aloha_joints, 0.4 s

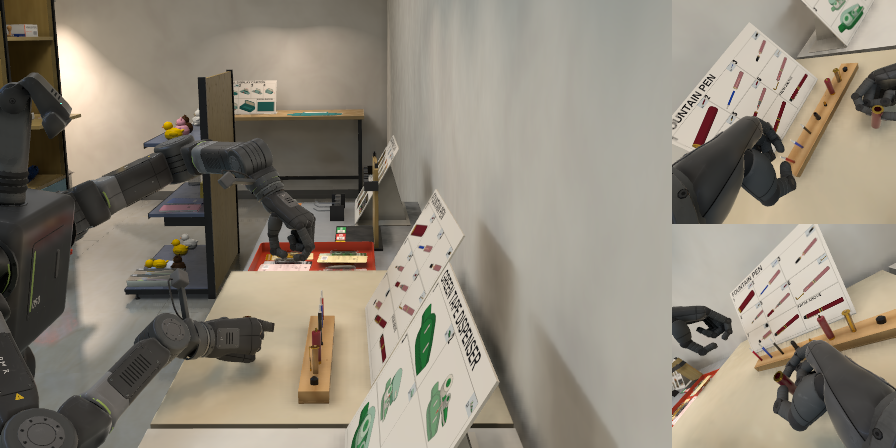R joints 55 43 -64 126 -164 35 -57, 469 29 63, 6 95 -30, 100 -6 0, 3, tips 17 33 106, 19 58 107, 7 45 63, -10 43 56, -22 41 51. L joints 124 52 -99 107 91 -62 28, 536 173 147, -1 0 -100, -87 49 1, 6, tips 18 -32 106, 18 -63 107, 6 -43 73, -10 -40 65, -22 -39 59. Torso joints 175. Base. Camera 672 -1421 582, -3 98 -22, 100 3 -1
[2.167, 0.908, -1.736, 1.859, 1.580, -1.082, 0.487, 0.06, 0.018, -0.032, 0.106, 0.018, -0.063, 0.107, 0.006, -0.043, 0.073, -0.010, -0.040, 0.065, -0.022, -0.039, 0.059, 0.958, 0.749, -1.109, 2.203, -2.859, 0.616, -0.991, 0.04, 0.017, 0.033, 0.106, 0.019, 0.058, 0.107, 0.007, 0.045, 0.063, -0.010, 0.043, 0.056, -0.022, 0.041, 0.051, 0.175, 0.000, 0.000, 0.000]

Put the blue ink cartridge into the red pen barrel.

[2.042, 0.786, -1.740, 1.679, 1.585, -0.971, 0.330, 0.08, 0.018, -0.030, 0.106, 0.018, -0.064, 0.108, 0.006, -0.044, 0.074, -0.010, -0.040, 0.066, -0.021, -0.038, 0.060, 0.898, 0.736, -1.077, 2.185, -2.862, 0.596, -1.038, 0.00, 0.019, 0.043, 0.102, 0.020, 0.049, 0.102, 0.007, 0.045, 0.063, -0.011, 0.042, 0.056, -0.021, 0.041, 0.051, 0.175, 0.000, 0.000, 0.000]
